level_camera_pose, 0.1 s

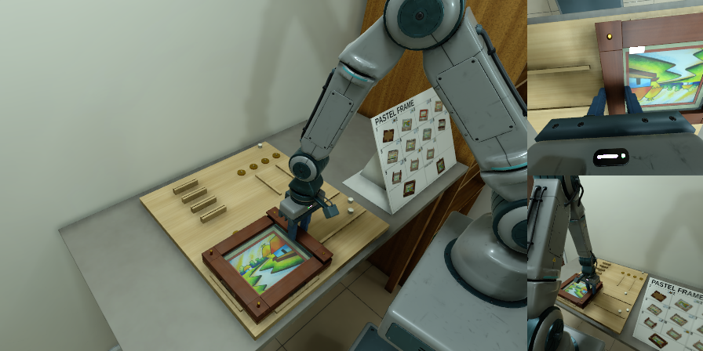R 115 660 589, 0 100 1, -76 0 -66, 33. Base. Camera 731, 3 63 77, 100 -4 0
R529665397500600501424500434033 B500500500

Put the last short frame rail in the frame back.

R529667397500600501425501434000
